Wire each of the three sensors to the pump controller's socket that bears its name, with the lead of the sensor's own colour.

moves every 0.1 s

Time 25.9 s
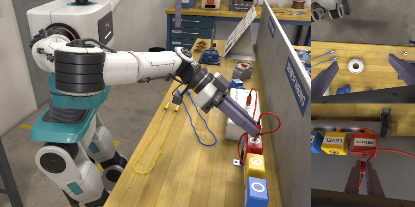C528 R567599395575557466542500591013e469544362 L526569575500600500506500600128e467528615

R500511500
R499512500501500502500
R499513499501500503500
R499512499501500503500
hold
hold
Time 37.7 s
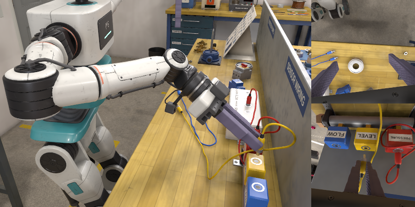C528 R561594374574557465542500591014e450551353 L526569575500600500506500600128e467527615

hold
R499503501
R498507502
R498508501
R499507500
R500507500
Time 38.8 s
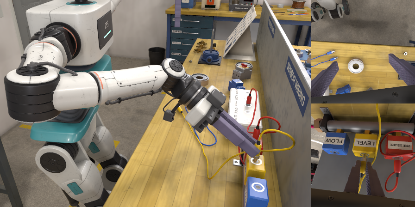C528 R560599374575555465542500591014e450552353 L525569575500600500506500600128e467527615

R498521499502500505500
hold
hold
hold
R499511499502500504500
R500501500502500503500e499495500
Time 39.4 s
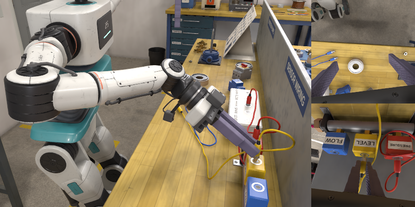C528 R560599374575555465542501591014e450553353 L525569575500600500506500600128e467527615

R500494500
R500489500
R500490501
hold
hold
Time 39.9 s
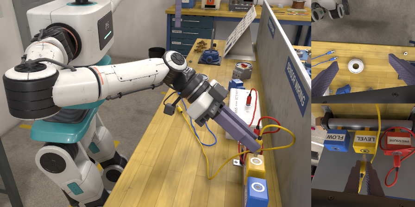C528 R560595375574558465542500591014e450551353 L526569575500600500506500600128e467528615

hold
hold
hold
R500501499
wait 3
R501501499
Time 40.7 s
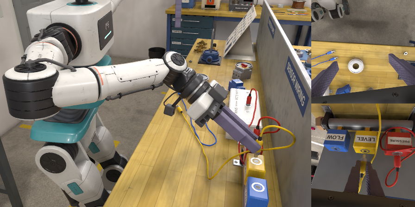C528 R560596374574558465542500591014e450551353 L526569575500600500506500600128e467528615

R503501499
R502503499
R500506500
R500508500
R500508500
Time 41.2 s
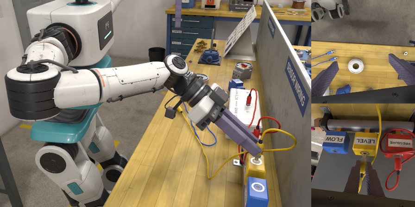C528 R561598374574557465542500591014e451551353 L526569575500600500506500600128e467528615

R500509500
R500510500
R499513499500500501500
R498515499501500503500
R498515498
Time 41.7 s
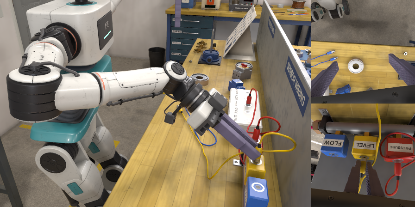C528 R561601374575556465542500591014e451552353 L525569575500600500506500600128e467527615

hold
hold
hold
R499505499500500502500
R500501500500500501500
R500500500
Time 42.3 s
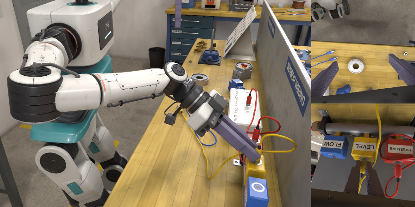C528 R561602374575557465542501591014e451552353 L526569575500600500506500600128e467528615

R500500500500500500500
hold
hold
R500500500500500500516
hold
hold
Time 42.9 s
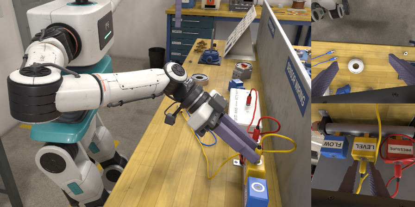C528 R561602374575557465542501591030e451552353 L526569575500600500506500600128e467527615

hold
R499499500
R494493503
R488486506
R480477513501501501500
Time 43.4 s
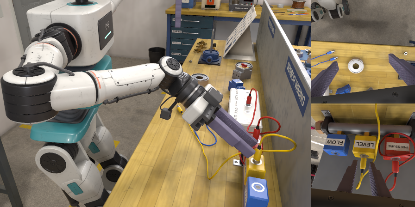C528 R557597376574557465542500591030e449552353 L526569575500600500506500600128e467527615

R473472520503502502500
R471473528506503505500
R473479534510505509500e513484504
R479486536512507511500e524480508
R483492537513507511500e525478510
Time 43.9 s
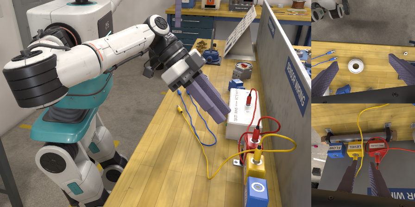C528 R543585393563572470550492586030e452546354 L526569575500600500506500600128e467527615

R486497537513507511500e526482511
R488500537513507511500e527485513
R490504538514507511500e525486514
R492505538514507511500
R493506538513507511500
